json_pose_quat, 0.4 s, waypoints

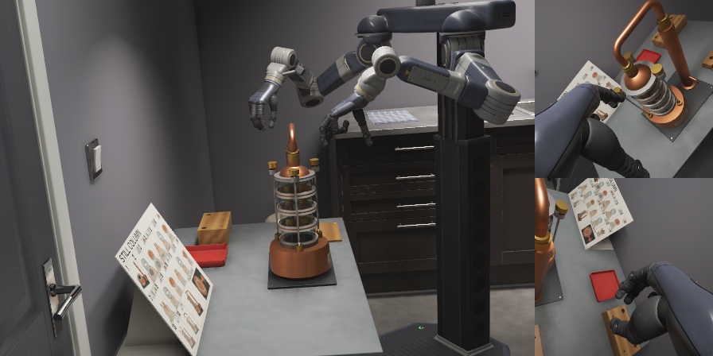R 513 -229 395, 0 0 -100, 97 26 0, 27, tips 15 26 125, 24 67 125, 6 68 125, -10 40 66, -21 39 59. L 513 228 402, 0 0 -100, -64 77 0, 96, tips 15 12 123, 24 -106 124, 6 -106 125, -10 -41 66, -21 -39 60. Base. Camera 1498 1659 753, -44 -86 -24, -88 47 -8
{"right": {"position": [0.513, -0.229, 0.395], "rotation": [0.001, -0.610, -0.793, -0.001], "gripper": 0.027, "thumb": [0.015, 0.026, 0.125], "index": [0.024, 0.067, 0.125], "middle": [0.006, 0.068, 0.125], "ring": [-0.010, 0.040, 0.066], "little": [-0.021, 0.039, 0.059]}, "left": {"position": [0.513, 0.228, 0.402], "rotation": [0.001, 0.340, -0.940, 0.000], "gripper": 0.096, "thumb": [0.015, 0.012, 0.123], "index": [0.024, -0.106, 0.124], "middle": [0.006, -0.106, 0.125], "ring": [-0.010, -0.041, 0.066], "little": [-0.021, -0.039, 0.060]}, "base": [0.000, 0.000, 0.000]}

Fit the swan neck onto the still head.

{"done": true}
